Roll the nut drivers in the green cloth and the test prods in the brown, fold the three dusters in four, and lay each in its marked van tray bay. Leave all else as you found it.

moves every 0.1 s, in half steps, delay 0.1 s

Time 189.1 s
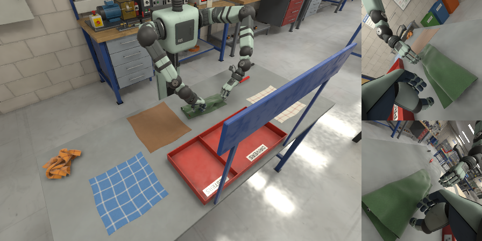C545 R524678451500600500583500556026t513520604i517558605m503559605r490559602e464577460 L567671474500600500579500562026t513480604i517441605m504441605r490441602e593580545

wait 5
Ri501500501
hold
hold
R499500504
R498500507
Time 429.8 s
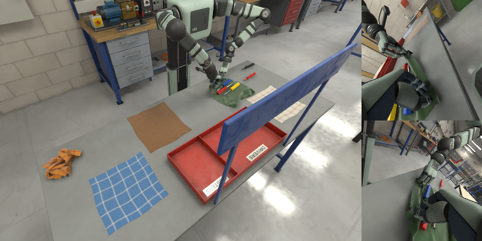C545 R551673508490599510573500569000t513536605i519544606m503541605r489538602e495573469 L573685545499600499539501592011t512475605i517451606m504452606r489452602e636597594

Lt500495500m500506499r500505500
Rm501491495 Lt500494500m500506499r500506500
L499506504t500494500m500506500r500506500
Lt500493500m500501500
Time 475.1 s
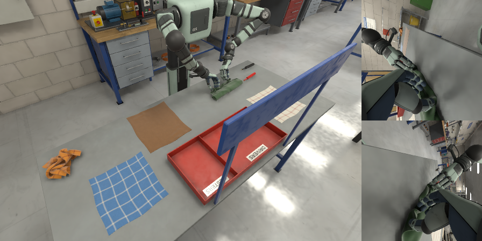C545 R554679510533589468570500571030t513518605i518561605m503561605r489561603e494585468 L580679539533589468570500571031t513482604i518439605m503439605r490439602e636597594

R501472496513500515500 L502472499515500514500
R499472496513500515500 L504472499515500514500
R499472496515500514500 L504472501515500514500
R499472496514500512500 L503472501513500513500
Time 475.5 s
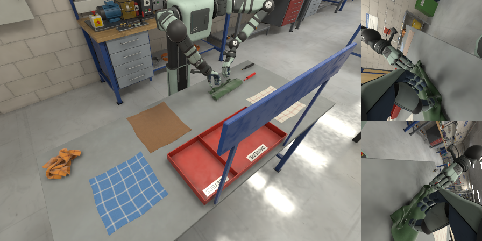C545 R554674510523594477570500571030t513518605i518561605m503561605r489561603e495574469 L581674539523595477570500571031t513482604i518439605m503439605r490439602e637583591

R499482498507500508500 L500482500509500508500
R498494501
hold
hold
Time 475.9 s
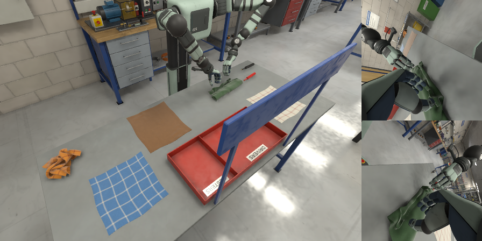C545 R554671509518597481570500571030t513518605i518561605m503561605r489561603e496569470 L581671539518597482570500571031t513482604i518439605m503439605r490439602e636575590

hold
R506502494503500503500t500499500i500501500m500502500r500502500 L504500492501500502500t500502500i500498500m500498500r500498500
R516504484506500504500t500497500i500503500m500503500r500504500 L509502482504500505500t500503500i500497500m500497500r500497500
R521504481506500504500 L513504477506500506500
R521504481506500506500t500498500 L513504475506500506500
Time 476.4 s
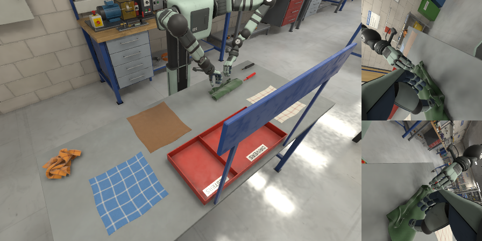C545 R556671508517597483570500571032t513517605i518562605m503562605r489562603e497569470 L582671537517597483570500571033t513484604i518438605m503438605r490438602e635574589

R521502481506500506500 L511502475504500505500
R521502481506500504500 L512502477504500505500
R519502481506500504500 L512504479506500504500
R518504484506502504500 L510502480506500504500
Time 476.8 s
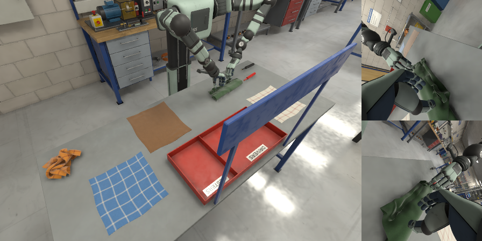C545 R561673503512599489570500571036t513515605i518564605m503564605r489564603e501569471 L586672531512599488570500571036t513485604i518436605m503436605r490436602e634572584

R511502490 L506500485
hold
hold
R496498501500500500500
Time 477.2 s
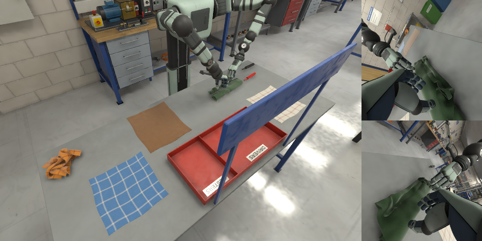C545 R564673501510599491571500571036t513515605i518564605m503564605r489564603e502570472 L587673528510599490570500571036t513485604i518436605m503436605r490436602e633572582

hold
hold
hold
hold
Lm500506501r499507500
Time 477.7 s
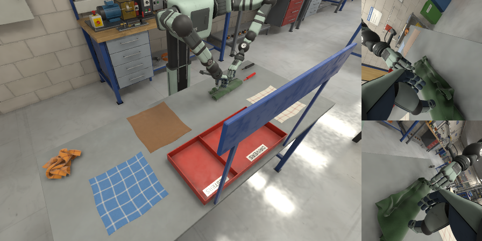C545 R564673501510599491571500571036t513515605i518564605m503564605r489564603e502570472 L587673528510599490570500571036t513485604i518436605m503436605r490436602e633572582

Lm500511496r499511497
Lm500511496r499511497
Lm501511496r501511496
Lm501510495r501510496
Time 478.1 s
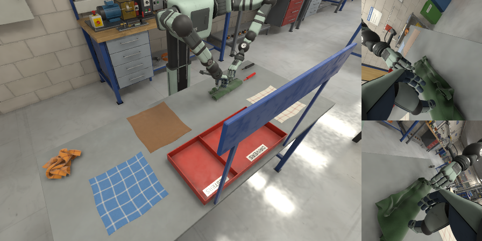C545 R563673501510599491571500571036t513515605i518564605m503564605r489564603e502570472 L587673529510599490570500571031t513485604i518436605m503447602r489447600e633572582

Lm500510495r501510495
Lm500509494r501509495
Lm500509494r501509494
Lm500508493r501509494
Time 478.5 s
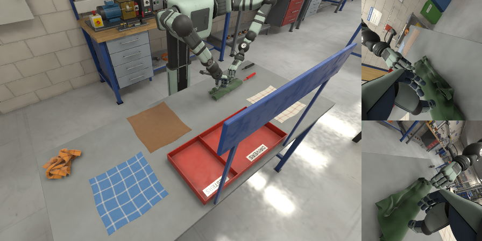C545 R564673501510599491571500571036t513515605i518564605m503564605r489564603e502570472 L587673528510599490570500571025t513485604i518436605m504459596r490459594e633572582

Lm500508493r501508493
Lm500507492r501508493
Lm501507492r500507493
Rm500494500r500494500 Lm501506492r501507492
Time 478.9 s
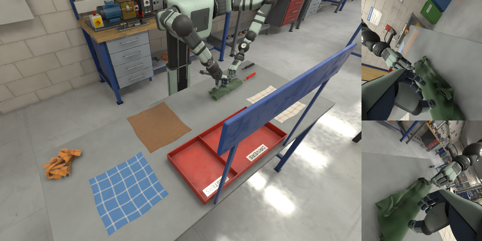C545 R564673501510599491571500571036t513515605i518564605m503564605r489564603e502570472 L587673528510599490570500571020t513485604i518436605m504469587r491470586e633572582

Rm499494502r499493501 Lm500506492r501506492
Rm500489496r500489497 Lm500504492r502505492
Rm501489496r500489497 Lr501504493
Rm501489496r501489496 Lm500501495r501502494
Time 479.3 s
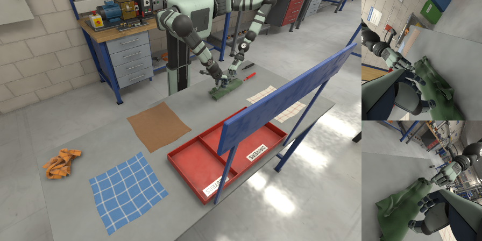C545 R564673501510599491571500571031t512515605i518564605m503553603r489553601e502570472 L587673528510599490570500571017t513485604i518436605m505475576r493477575e633572582

Rm501490495r501490496 Lm500500496r500501495
Rm500490494r501490495 Lm500499496r500500496
Rm500490494r501490495 Lm500499497r500500496
Rm500491493r501491494 Lm500499497r500499497
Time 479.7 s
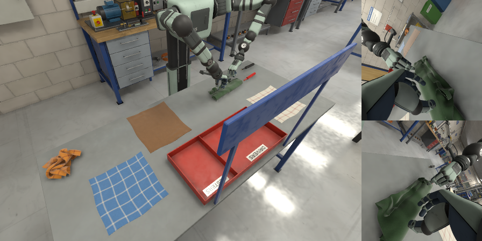C545 R564673501510599491571500571025t513515605i518564605m504542598r490542596e502570472 L587673528510599490570500571017t513485604i518436605m505475572r493478570e633572582

Rm501492493r502491494 Lm500499497r500499497
Rm500492493r502492493 Lm500499497r500499497
Rm500493492r502493493 Lm500499497r500499497
Rm500493492r501493492 Lm500499497r500499497
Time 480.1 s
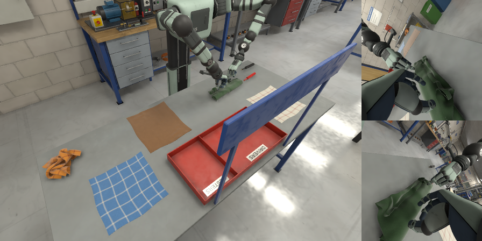C545 R564673501510599491571500571019t513515605i518564605m504530588r492530587e502570472 L587673528510599490570500571018t513485604i518436605m505474567r493477565e633572582

Rm500494492r501493492 Lm500499497r500499497
R497504503m500496493r500494492 L497504503m500499497r500499497
R497508503500498500500m500498494r500495492 L497508503501498502500m500498497r500499497
R497510503m500499496r500497494 L497510503m500498497r500498497
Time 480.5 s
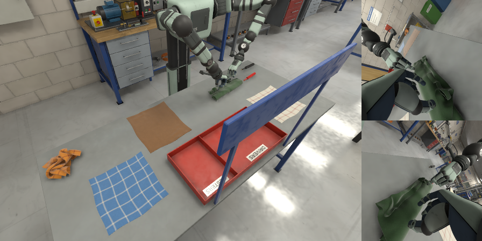C545 R563674501510599491570500571017t513515605i518564605m504524579r493523577e502571472 L587674529510599490570500572019t513485604i518436605m505472564r493476561e634573582

R497510503m500500496r500499495 L497510503m500498497r499498497
R497510503m500500496r500500496 L497510503r499498497
R495510504r500500496 L496510501r499498497
R495508504m500501497r500500497 L497510503r500499498
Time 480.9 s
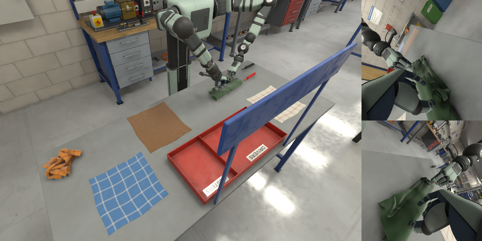C545 R563676501510599491570500571017t513515605i518564605m504524574r493522571e503573472 L587676529509599490570500572020t513485604i518436605m505470561r492473557e634575581

R494508506m500501497r500501497 L496508506
R492506507m500501497r500501497 L492504507
R492506507m500501497r500501497 L490504508
R492504507m500501497r500501497e499510498 L490504508
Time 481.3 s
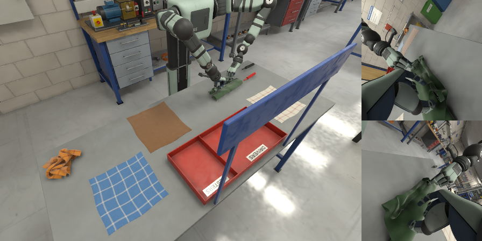C545 R562678502510599491570500572017t513515605i518564605m504525571r493522568e503574471 L586678530510599490570500572020t513485604i518436605m505470561r492473556e634576581

R492506507m500501497r500501497e497510497 L492506507e501514504
R492506507m500501497r500501497e497510499 L492506507e503512503
R492506507m500501497r500501497e497508499 L492506509
R494506506m500501497r500501497 L492506507
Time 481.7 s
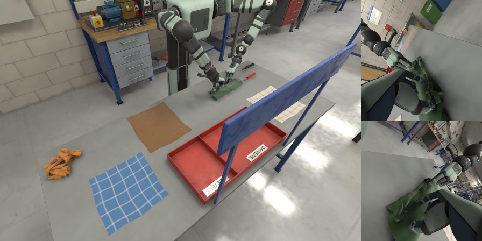C545 R560680504510599491570500571018t513515605i518564605m504527566r493524563e502576471 L584679532510599490570500572020t513485604i518436605m505470561r492473556e634578582

R494508506m500501497r500501497 L494508506
R494508506m500502497r500501497 L494506506
R493508504m500502497r500502497 L494508506
R493506504m500502497r500502497 L492508507
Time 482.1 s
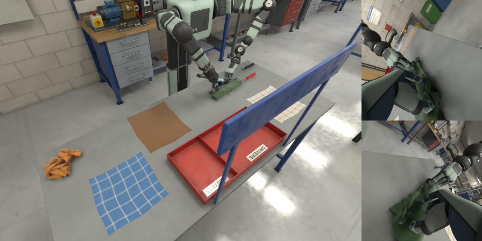C545 R560681505510599491570500571019t513515605i518564605m504528563r493525560e502577471 L583681532510599490570500572020t513485604i518436605m505470561r492473556e634580582

R494506506r500502497 L494508506
R494508506 L493508504
R493508504 L495510504
R495508504 L495510504
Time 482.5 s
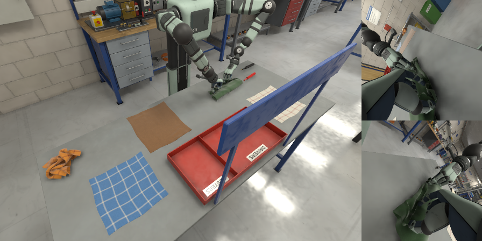C545 R559683506510599491570499571019t513515605i518564605m504530560r493527557e502578471 L582683533509599490570500572020t513485604i518436605m505470561r492473556e634582581

R495504504 L497506503
hold
hold
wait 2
R495500504 L496500506
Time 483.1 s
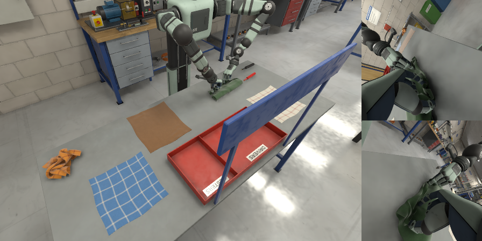C545 R558684506510599491570500571019t513515605i518564605m504530560r493527557e502579471 L582684534510599490570500572020t513485604i518436605m505470561r492473556e634583581

R490500509498500501500 L492500509
R489500512 L489500510
R489500510 L489500510
R489502510 L490502509
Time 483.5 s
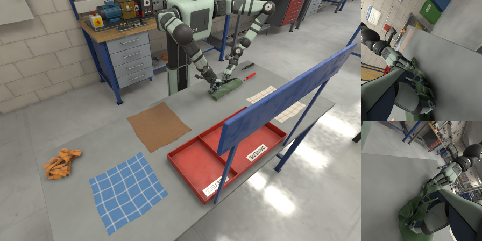C545 R557684508510599490570500571019t513515605i518564605m504530560r493527557e502579471 L580684535510599490570500572020t513485604i518436605m505470561r492473556e634584581

R489500510 L490502509
R487500513 L490500509
R485500513 L489498510
R485498513 L489498510
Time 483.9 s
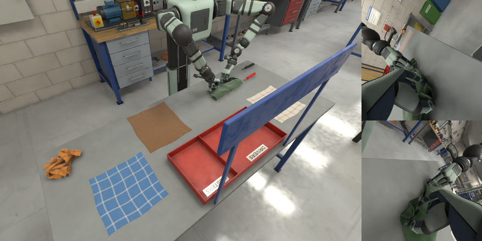C545 R554685510510599490570500571019t513515605i518564605m504530560r493527557e501579470 L579685537510599490570500572020t513485604i518436605m505470561r492473556e634585581

R485498513 L489500510
R485500513 L489500510
R485500513 L489500510
R486500515 L490498509
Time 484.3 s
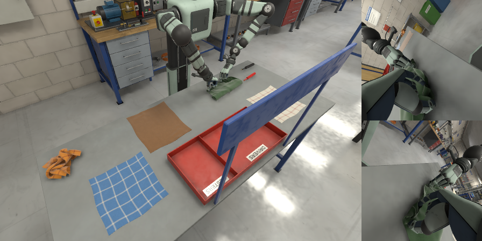C545 R551685512510599490570500571019t513515605i518564605m504530560r493527557e501580470 L577685539510599490570500572020t513485604i518436605m505470561r492473556e634586581

R486500515 L490498509
R485498513 L489500512
R485498513 L489500512
R485500513 L489498510
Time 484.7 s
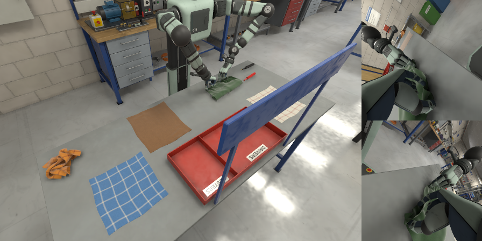C545 R549684515510599490570500571019t513515605i518564605m504530560r493527557e500580470 L575685541509599490570500572020t513485604i518436605m505470561r492473556e635587582

R485500513 L489498510
R485498513 L489500510
R485498513e491508497 L489500510
R487500513 L490500509
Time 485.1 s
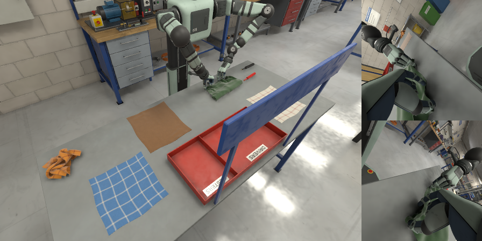C545 R546684518510599490570500571019t513515605i518564605m504530560r493527557e499581469 L573685543510599490570500572020t513485604i518436605m505470561r492473556e635588582

R492500509 L494500506
hold
hold
hold
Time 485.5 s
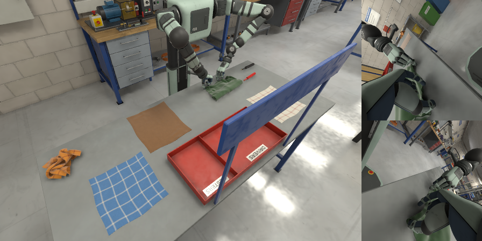C545 R545685519510599490570500571019t513515605i518564605m504530560r493527557e498582469 L572685544510599490570500572020t513485604i518436605m505470561r492473556e634589582

hold
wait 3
R496484501506504504500t500499500i500501500m500511530r498509529 L501484502506496504500t500501500i500499500m499489530r499491529
R496470499512510511500t500496500i500504500m499533543r497540545 L503470501510490511500t500505500i500495500m499467543r497460546
R495466497514512512500t500492500i500508500m499540539r496543540 L503464501513490513500t500508500i500492500m498459538r497456540
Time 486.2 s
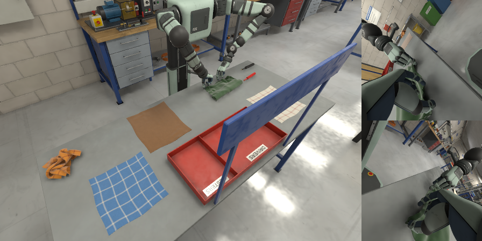C545 R544682519507599493572500570021t513515605i518564605m504532577r494529572e498580469 L572683544507599493568500573021t513486604i518436605m505468577r492472572e635587582

R497466497512514511500t500490500i500510500r498540518 L504464501513488513500t500510500i500490500m499468518r498460518
R502472493508522506500t500488500i500511500m499524504r501523503 L510470499507480508500t500511500i500489500m500477504r500483503
R505480488503530501500t500488500i500511500m500517501r500516500 L516480497503472501500t500512500i500489500m500483501r500484500
R506484487500532500500t500488500i500508500m500515500r500513500 L518484496500468500500t500512500i500489500m500484500r500486500
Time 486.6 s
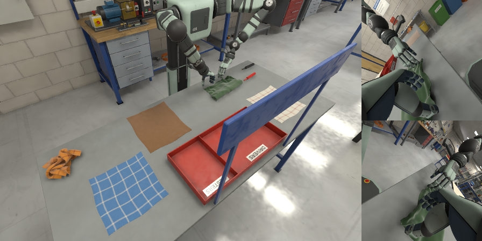C545 R544676518500600500581500559059t512503605i518576606m503574605r489575603e496574469 L574676544500600500558500581060t513497605i518423606m503427605r489427603e635579585

R508484485500534500500t500489499i500508500m500512500r500509500 L518484496500468500500t500511499i500489499m500487500r500487500
R508484485500534500500t500493498i500506499m500508499r500507500 L520484496500468500500
R510482484500534500500i500506499r500505500 L520482496500468500500r500495500
R508482487500532500500m500502500 L520484496500468500500
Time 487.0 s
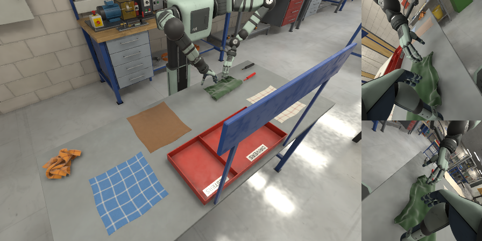C545 R546673515500600500593500536081t512491604i518586605m503588605r489588603e493572469 L578673543500600500536500593081t512509604i518412605m503411606r489412603e636578589

R508484485499534498500 L518484496500468500500m500499500
R508484485499534498500t500499500 L518482496499468498500t500501500
R508484485500534500500 L517484494499470498500
R512490486500534500500e514494504 L515492489501470502500
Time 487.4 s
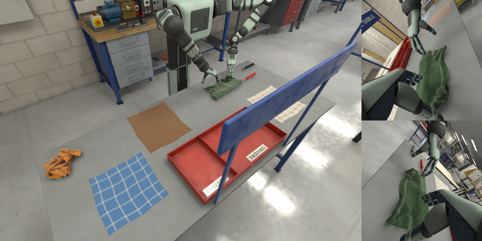C545 R549669511501600501599499511081t512489603i518589604m503590605r489590603e492570469 L583669542500600500513500599081t512511603i518412605m503410606r489410603e636575592

R518498486502532499500 L515498482499468503500
R520500483504532499500 L514500479499470503500
R520500483503534497500 L512502479499470504500
R520500485503534497500 L510502480499470504500
